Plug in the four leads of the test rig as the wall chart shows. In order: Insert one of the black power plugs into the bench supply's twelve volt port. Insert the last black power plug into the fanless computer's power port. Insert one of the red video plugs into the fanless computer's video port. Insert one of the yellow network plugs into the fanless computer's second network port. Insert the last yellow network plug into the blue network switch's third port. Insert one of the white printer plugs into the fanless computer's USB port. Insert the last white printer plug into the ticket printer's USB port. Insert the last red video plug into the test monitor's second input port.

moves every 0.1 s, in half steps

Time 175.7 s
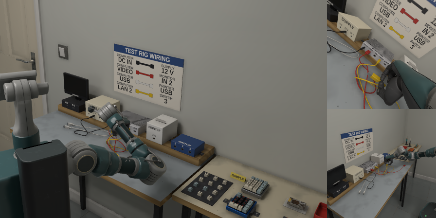C523 R458700634500599517542485589000t518538607i519552609m507545563r490543556l478542551e500694551

B455485501
R498498498 B464488501
B475491500
B486495500
hold
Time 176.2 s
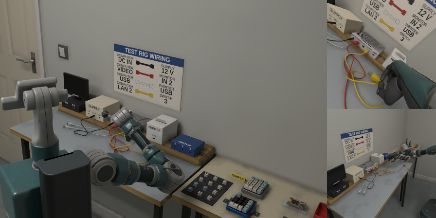C523 R473700623500598517542484589000t518538607i519552609m507545563r490543556l478542551e515694540

hold
hold
hold
hold
hold
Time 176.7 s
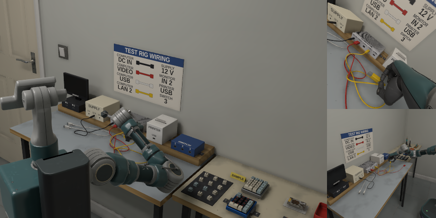C523 R472700624500599517542485589000t518538607i519552609m507545563r490543556l478542551e515694541

hold
hold
R504498494496504502500
R509498489492510505500
R517498485485520509500
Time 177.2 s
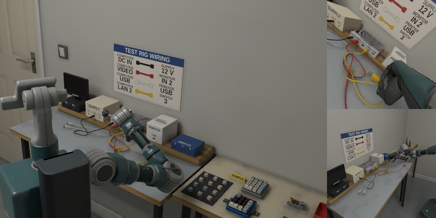C523 R474700623499599514545488588000t518538607i519552609m507545563r490543556l478542551e515694541

R525498480479528513500
R532498474473536518500e505476512
R536500469471540520500e518462505
R538500469472540524500t502518488i504483487e522462498
R540498469474540528500t503521485i505480484e522470492
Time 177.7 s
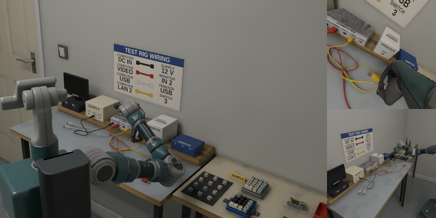C523 R481700616483598494570517569000t518538607i519552609m507545563r490543556l478542551e517688543

R540498467476540530500e527470482
R540500467478540530500e532468474
R538500465480540531500m500500499l500500499e532474468
R538502465482540531500t502518488i504483487e528488464
R540502465486540533500t502517489i504484488e525498458
